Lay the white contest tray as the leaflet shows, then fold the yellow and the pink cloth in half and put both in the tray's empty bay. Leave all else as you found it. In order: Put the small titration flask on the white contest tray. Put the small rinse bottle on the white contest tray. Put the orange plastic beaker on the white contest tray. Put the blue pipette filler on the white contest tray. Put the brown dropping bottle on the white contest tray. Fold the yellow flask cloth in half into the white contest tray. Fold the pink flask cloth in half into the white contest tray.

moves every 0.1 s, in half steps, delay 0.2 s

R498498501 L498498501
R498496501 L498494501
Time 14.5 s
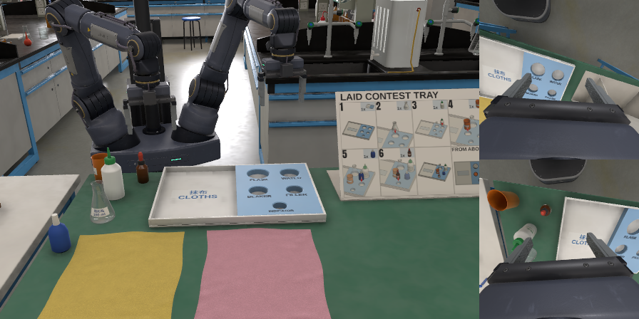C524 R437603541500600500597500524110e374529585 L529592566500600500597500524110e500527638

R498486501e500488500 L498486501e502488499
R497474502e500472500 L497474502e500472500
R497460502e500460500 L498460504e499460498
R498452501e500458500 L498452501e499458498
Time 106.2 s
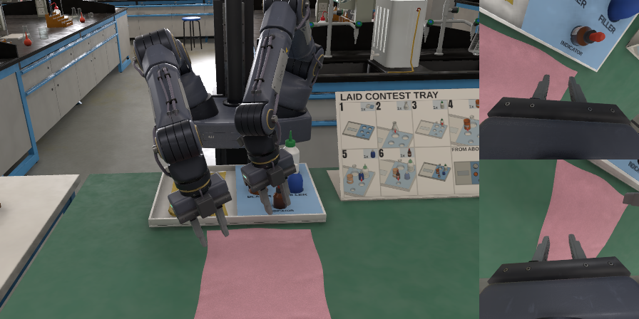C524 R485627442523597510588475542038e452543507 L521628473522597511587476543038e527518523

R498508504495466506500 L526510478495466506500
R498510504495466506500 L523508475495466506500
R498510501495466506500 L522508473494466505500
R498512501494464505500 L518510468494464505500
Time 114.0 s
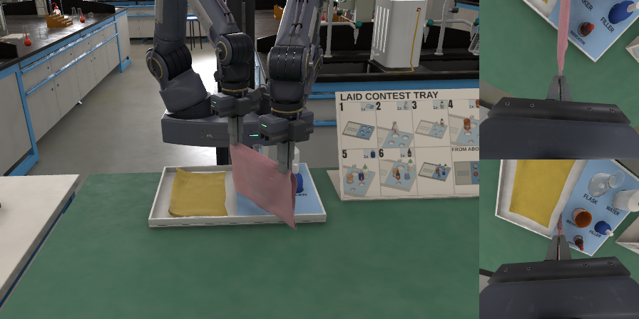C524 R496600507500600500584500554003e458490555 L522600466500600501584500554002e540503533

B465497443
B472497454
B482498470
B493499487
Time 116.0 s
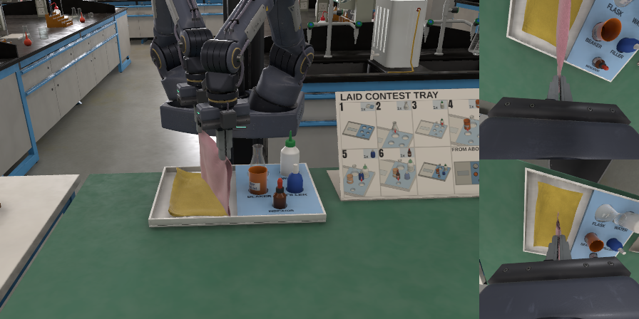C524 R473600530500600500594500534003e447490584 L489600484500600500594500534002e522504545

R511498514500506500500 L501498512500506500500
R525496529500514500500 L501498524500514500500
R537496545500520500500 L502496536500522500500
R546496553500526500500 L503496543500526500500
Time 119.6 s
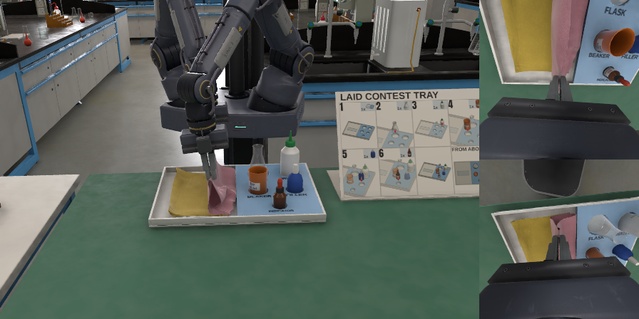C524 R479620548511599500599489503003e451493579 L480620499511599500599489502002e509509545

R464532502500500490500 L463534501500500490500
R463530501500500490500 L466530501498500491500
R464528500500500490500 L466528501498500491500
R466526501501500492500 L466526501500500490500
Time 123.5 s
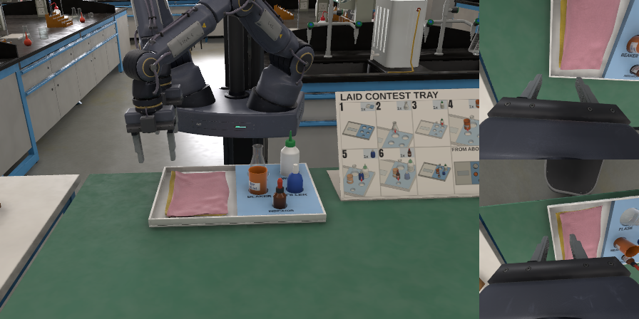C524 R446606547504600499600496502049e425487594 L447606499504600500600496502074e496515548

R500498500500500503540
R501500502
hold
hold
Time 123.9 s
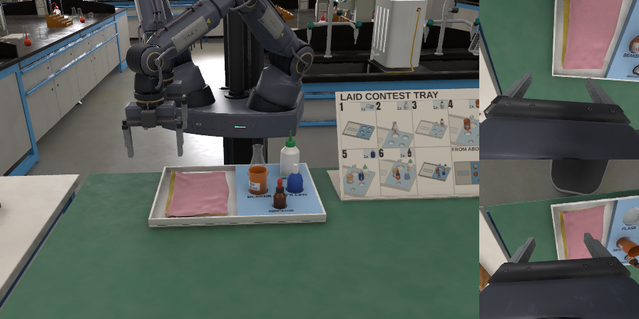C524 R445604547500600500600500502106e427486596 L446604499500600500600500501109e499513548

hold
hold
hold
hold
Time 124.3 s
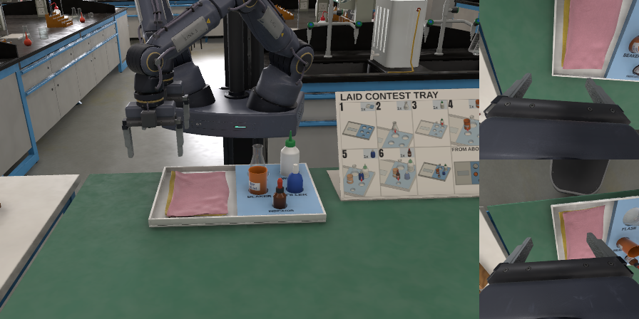C524 R445604547500600500600500502110e427486596 L446604499500600500600500502109e498513548

hold
hold
hold
hold
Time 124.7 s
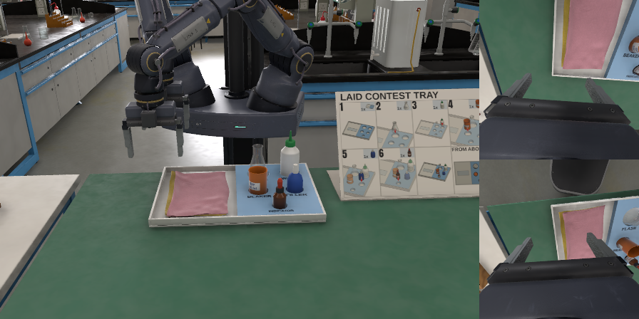C524 R445604547500600500600500502110e427486596 L446604499500600500600500502109e498513548

done
